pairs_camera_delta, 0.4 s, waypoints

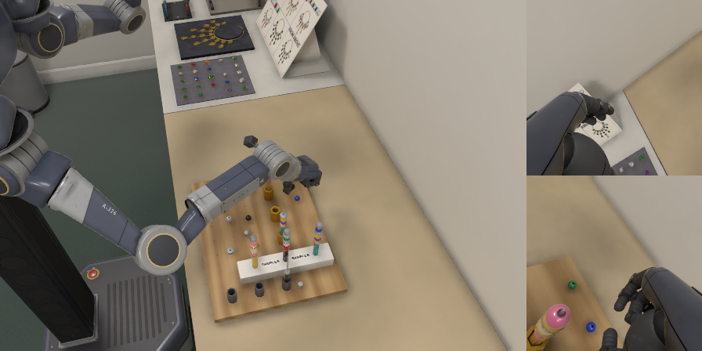R 91 28 1166, 0 63 77, 72 -54 44, 12, tips 18 28 107, 18 66 108, 6 43 74, -10 40 66, -21 39 60. L -148 -480 1184, 1 67 74, -97 18 -15, 96, tips 15 12 123, 21 -106 124, 4 -106 125, -13 -107 122, -28 -104 102. Base. Camera 974, -1 -67 -74

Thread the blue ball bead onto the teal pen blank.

R: position x=+4 y=+28 z=+41 rotation rx=+0.2 ry=+0.5 rz=-0.2 grip=+1 thumb thumb_x=+0 thumb_y=+0 thumb_z=+0 index index_x=+0 index_y=-1 index_z=+0 middle middle_x=+0 middle_y=+0 middle_z=+0 ring ring_x=+0 ring_y=+0 ring_z=+0 little little_x=+0 little_y=+0 little_z=-1 | L: position x=+0 y=+0 z=-1 | base forward=+0 left=+0 turn_left=+0.0
